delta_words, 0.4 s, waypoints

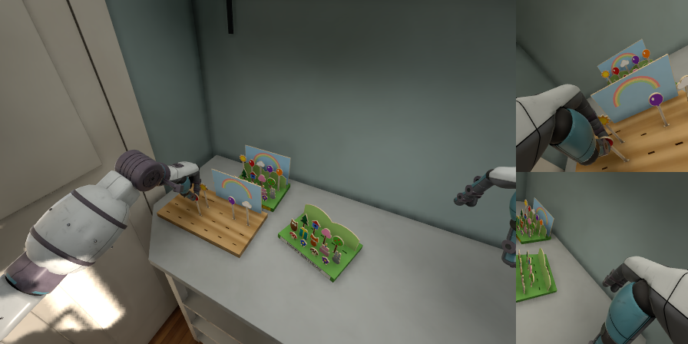R 444 361 305, 0 100 0, 13 0 99, 119, tips 21 -14 152, 30 130 154, 6 130 155. L -219 551 599, 6 99 15, -33 16 -93, 0, tips 22 -48 153, 25 -66 155, 9 -54 90. Base. Head 7 37. Camera 684, 0 61 79, 100 0 0

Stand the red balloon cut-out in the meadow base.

R right 0 L right 1 up 32 tipaway 0t501488496i502511496m500500494
